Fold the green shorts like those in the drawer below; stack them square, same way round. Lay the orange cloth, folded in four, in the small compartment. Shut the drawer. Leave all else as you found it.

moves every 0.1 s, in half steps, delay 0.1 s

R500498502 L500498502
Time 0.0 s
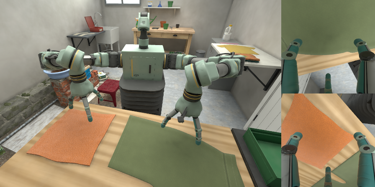C534 R437599366500600500600500493142t500418647i571541647m429541647e385558409 L545603341500600500400500507142t500582647i571459647m429459647e599552386

E499490
E498467
E496439
E495422
E495427
E497451
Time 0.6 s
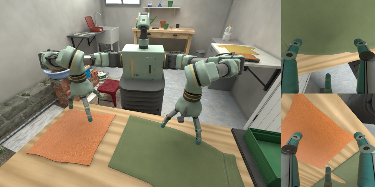C534 R437599365500600500600500493142t500418647i571541647m429541647e385558409 L545603341500600500400500507142t500582647i571459647m429459647e599552386

hold
hold
hold
hold
hold
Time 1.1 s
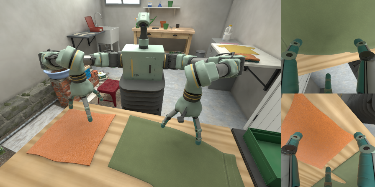C534 R437599365500600500600500493142t500418647i571541647m429541647e385558409 L545603341500600500400500507142t500582647i571459647m429459647e599552386

hold
B499500500
B493502498
B484505496
B473508493
B463511490
B453514487
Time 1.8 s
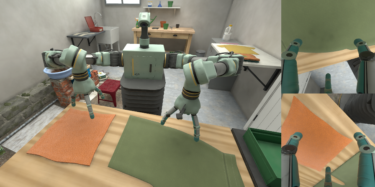C534 R438599376500600500600500492142t500418647i571541647m429541647e387558421 L546603350500600500400500508142t500582647i571459647m429459647e601552394

B445516485
B439518484
B435520483
B432521482
B430521482
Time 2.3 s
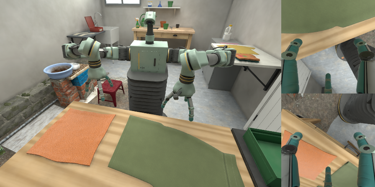C534 R444599410500600500599500486142t500418647i571541647m429541647e396558457 L550602378500600500401500514142t500582647i571459647m429459647e607552418

B430521482
B432521482
B436519483
B441517484
B448515486
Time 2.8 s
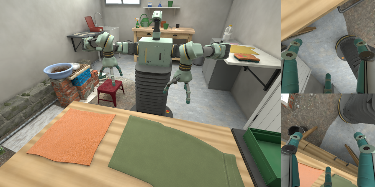C534 R453599446500600500598500480142t500418647i571541647m429541647e407558496 L557602408500600500402500520142t500582647i571459647m429459647e616552444

B456513488
B466510491
B476507494
B487504497
hold
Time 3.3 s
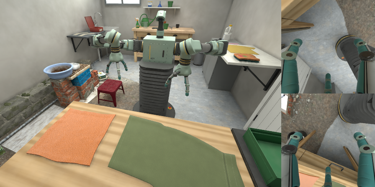C534 R458599463500600500597500477142t500418647i571541647m429541647e414558514 L561602422500600500403500523142t500582647i571459647m429459647e620552456

hold
hold
hold
hold
hold
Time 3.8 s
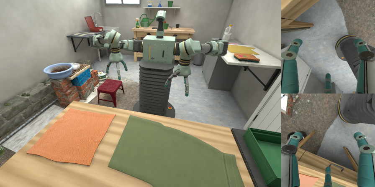C534 R458599462500600500597500477142t500418647i571541647m429541647e414558514 L560603421500600500403500523142t500582647i571459647m429459647e621552456

hold
hold
L494498501498504498500t500496500i496502500m504502500
L489498505496510499500t500488500i489506500m511506500
L481500504491518498500t500488500i490506500m510506500
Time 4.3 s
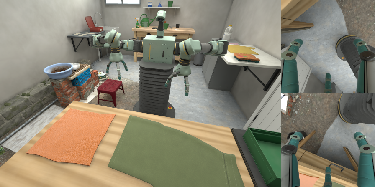C534 R458599462500600500597500477142t500418647i571541647m429541647e414558514 L560603421501600499403501525137t500577647i566462647m434462647e620552456

R501496504 L475502506489522496500t500490500i491506500m509506500
L468506505487526497500t500494500i491506500m509506500
L464508504487528495500t500495500i490506500m510506500
L464510504485530497500t500495500i490505500m510505500
L464510504485532495500t500494500i490505500m510505500
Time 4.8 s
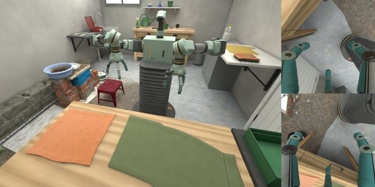C534 R458599463500600500597500477142t500418647i571541647m429541647e414558514 L553604422503599490410507542105t500564647i551471647m449471647e616551455

L464512504485532497500t500493500i490505500m510505500
L464512502485532495500t500492500i490506500m510506500
L464516502485530497500t500491500i490506500m510506500
L463516500485530495500t500491500i490506500m510506500
L466518502487530495500t500491500i491505500m509505500
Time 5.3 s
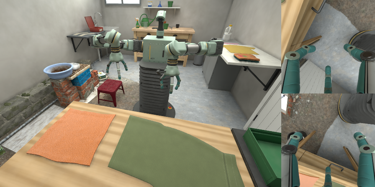C534 R458599463500600500597500477142t500418647i571541647m429541647e414558514 L545608421502598478422515561075t500552647i537479647m463479647e612552454

L465518500485532495500t500491500i495503500m505503500
L465520500485532497500t500488500i497502500m503502500
L465520498485530497500t500499499i498501499m502501499
L465520500485530497500t500492498i487508496m513508496
L465522498485530495500t500496500i499501500m501501500
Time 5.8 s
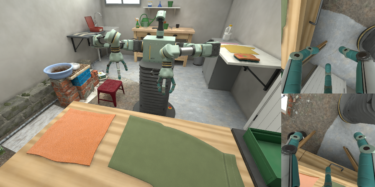C534 R458599463500600500597500477142t500418647i571541647m429541647e414558514 L537612420498595467439525575056t500542646i529483646m471483646e607554453

L465524498485530495500
L465524498487532495500t500499500i502499501m498499501
L465524498487532497500t500498500i503498500m497498500
L467524497485530497500i502499500m498499500
L464524496485530495500
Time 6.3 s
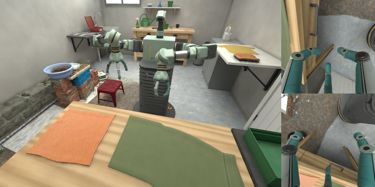C534 R458599463500600500597500477142t500418647i571541647m429541647e414558514 L529618419493591459458535584053t500536646i530483646m470483646e602557451

L464524494485530495500
L463526490486530491500
L463528484483528489500
L464532477483526488500
L464534469482526486500
